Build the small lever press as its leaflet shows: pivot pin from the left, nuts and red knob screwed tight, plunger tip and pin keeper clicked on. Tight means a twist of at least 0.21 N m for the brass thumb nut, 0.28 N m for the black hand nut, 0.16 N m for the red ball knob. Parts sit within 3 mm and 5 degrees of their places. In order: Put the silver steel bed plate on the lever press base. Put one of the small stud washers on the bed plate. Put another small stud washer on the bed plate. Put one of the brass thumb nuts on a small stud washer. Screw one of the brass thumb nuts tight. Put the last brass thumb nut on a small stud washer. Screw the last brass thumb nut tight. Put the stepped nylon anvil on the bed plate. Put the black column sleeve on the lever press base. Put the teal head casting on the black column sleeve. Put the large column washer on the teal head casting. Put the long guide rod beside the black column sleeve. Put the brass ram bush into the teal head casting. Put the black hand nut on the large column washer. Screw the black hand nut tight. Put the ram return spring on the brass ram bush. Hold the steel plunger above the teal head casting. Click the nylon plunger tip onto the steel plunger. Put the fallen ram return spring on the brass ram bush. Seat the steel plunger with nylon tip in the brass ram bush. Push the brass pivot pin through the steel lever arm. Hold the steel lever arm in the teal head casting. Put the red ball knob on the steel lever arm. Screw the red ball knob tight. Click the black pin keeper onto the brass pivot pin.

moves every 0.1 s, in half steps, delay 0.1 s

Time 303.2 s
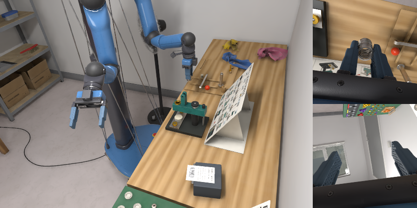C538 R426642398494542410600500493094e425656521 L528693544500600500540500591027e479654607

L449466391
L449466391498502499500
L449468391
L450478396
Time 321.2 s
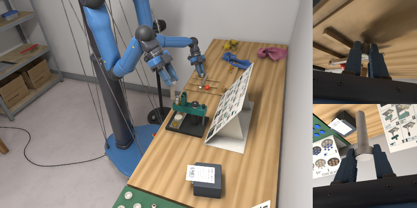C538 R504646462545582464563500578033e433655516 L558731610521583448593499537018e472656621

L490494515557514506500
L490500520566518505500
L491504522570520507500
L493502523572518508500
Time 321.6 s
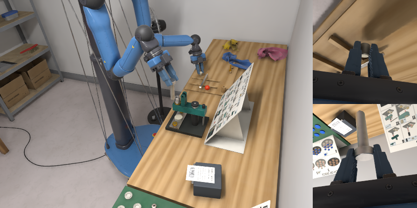C538 R504646462545582464563500578033e433655516 L555729613514598484596491524018e469656620

L494498522570518507500
L494496522570518507500
L494494522573518506500
L495492520571518505500
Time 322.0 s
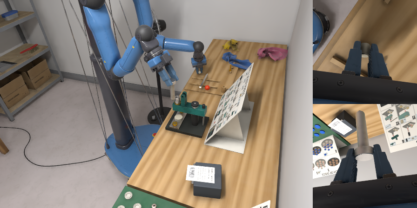C538 R504646462545582464563500578033e433655516 L554730618508593535599489504018e474656619

L496494518567518508500
L497496516561516507500
L497510510541510502500
L498524504521506502500
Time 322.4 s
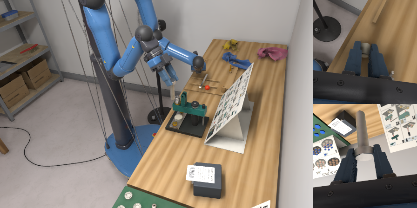C538 R504646462545582464563500578033e433655516 L553729622511565575599497487018e483654612

L499520502
L499512502
hold
hold
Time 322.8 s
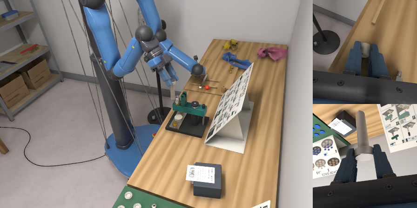C538 R504646462545582464563500578033e433655516 L553733623513557581599500484018e489653608

hold
hold
L500500500500500500510
L500500500500500500509
hold
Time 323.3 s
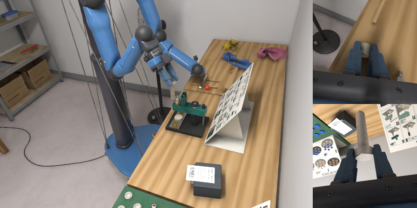C538 R504646462545582464563500578033e433655516 L553733623513557581599500484018e489653608

hold
hold
hold
L498500499492500503500
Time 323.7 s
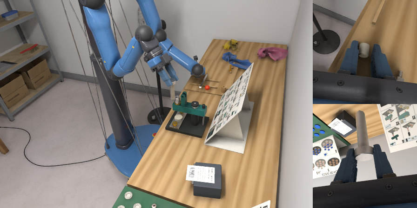C538 R504646462545582464563500578033e433655516 L553733623513557581599500484027e489653608

L498498499476500504500
L498500499459500507500
L498504499444500511500
L496506498437500512500
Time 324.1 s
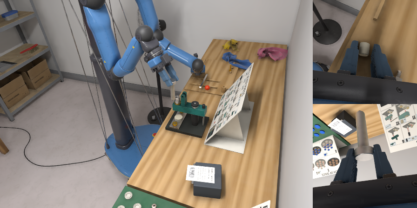C538 R505646462545582464563500578033e433655516 L552733622511571569599500485027e482654613

L497508496434500512500
L499508493434500512500
L501508494433500510500
L500506496440500509500
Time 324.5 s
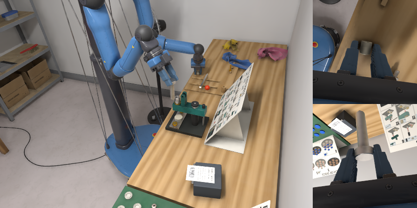C538 R504646462545582464563500578033e433655516 L552734621503596526599501485027e474656619

L500502496452500508500
L500498496468500507500
L498498499486500502500
hold
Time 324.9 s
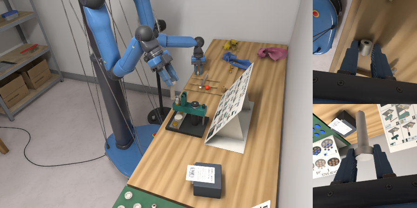C538 R504646462545582464563500578033e433655516 L552735620498599489599500485027e476655621

hold
L500500500
L500500500500500500474
hold
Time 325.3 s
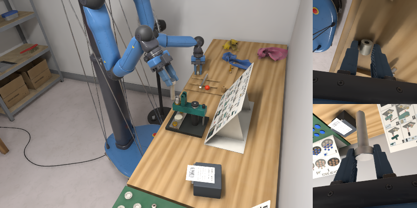C538 R504646462545582464563500578033e433655516 L552735620499599488599500484027e476655621

hold
hold
hold
hold
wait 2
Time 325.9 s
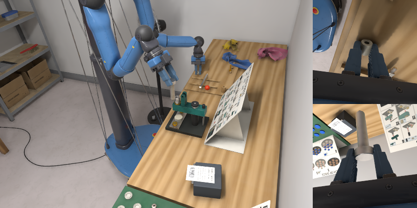C538 R504646462545582464563500578033e433655516 L552735620499599488599499484018e476655621

R497502514 L500488500
R495508533503500504500 L502474496500502500500
R490518557505500507500 L509466482503510495500
R489530577507500508500 L519464460506520487500
